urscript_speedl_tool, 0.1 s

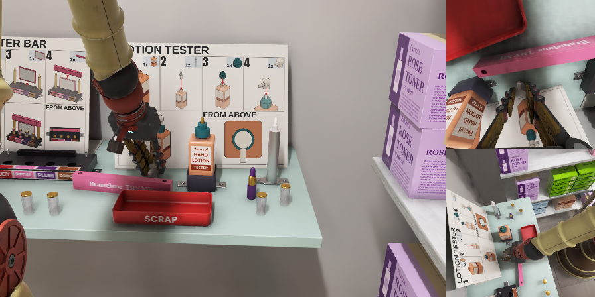R -149 450 980, 15 86 48, -95 0 31, 24. Camera 487, 1 38 92, 100 -2 0

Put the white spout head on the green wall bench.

speedl(in_tool([0.003, -0.001, 0.005, 0.00, 0.00, 0.00]), a=5)
rq_move(255)
